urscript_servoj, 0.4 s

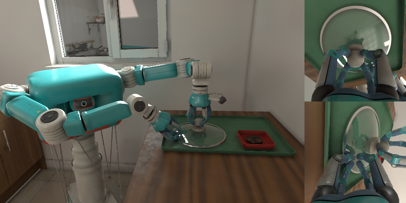R joints 92 2 -59 65 -113 53 -119, 509 249 27, 25 69 -67, 88 12 45, 12, tips 0 -13 123, 13 0 123, 0 13 123, -13 0 123. L joints 91 69 -66 86 -82 98 18, 537 341 60, -1 0 -100, 94 -33 -1, 33, tips 0 24 122, 23 0 122, 0 -23 122, -23 0 123. Torso joints 248. Base. Camera 1089 -251 433, -79 52 -33, 56 83 -4
servoj([1.6029, 0.0422, -1.0273, 1.1332, -1.9716, 0.9170, -2.0845]) # right
rq_move(230) # right
set_thumb([0.000, -0.013, 0.123]) # right
set_index([0.013, 0.000, 0.123]) # right
set_middle([0.000, 0.013, 0.123]) # right
set_ring([-0.013, 0.000, 0.123]) # right
servoj([1.5847, 1.2077, -1.1518, 1.5007, -1.4253, 1.7164, 0.3188]) # left
rq_move(188) # left
set_thumb([0.000, 0.024, 0.122]) # left
set_index([0.023, 0.000, 0.122]) # left
set_middle([0.000, -0.023, 0.122]) # left
set_ring([-0.023, 0.000, 0.123]) # left
set_torso([0.248])
set_base([0.000, 0.000, 0.0000])

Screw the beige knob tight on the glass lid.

servoj([1.6004, 0.0387, -1.0302, 1.1254, -1.9711, 0.9166, -2.0874]) # right
rq_move(225) # right
set_thumb([0.000, -0.016, 0.124]) # right
set_middle([0.000, 0.013, 0.124]) # right
set_ring([-0.023, 0.000, 0.127]) # right
servoj([1.5555, 1.1961, -1.1034, 1.4984, -1.4503, 1.7420, -0.6395]) # left
rq_move(218) # left
set_thumb([0.000, 0.009, 0.115]) # left
set_index([0.000, -0.001, 0.111]) # left
set_middle([0.000, -0.001, 0.111]) # left
set_ring([0.000, -0.001, 0.111]) # left
